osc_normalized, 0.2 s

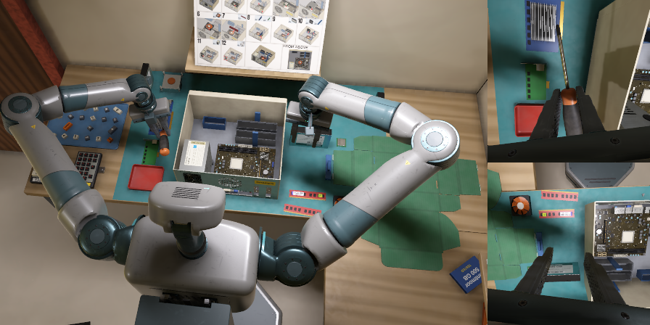R 501 -258 1128, 0 0 -100, 17 99 0, 55. L 565 236 978, -2 -14 -99, 26 -96 13, 26. Base. Camera -239 -163 2401, 45 6 -89, 11 -99 -1

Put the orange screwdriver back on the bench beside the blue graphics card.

[0.000, 0.000, 0.000, 0.000, 0.000, 0.000, 0.14, 0.081, -0.056, -0.250, -0.052, -0.037, -0.188, 1.00, 0.000, 0.000, 0.000]
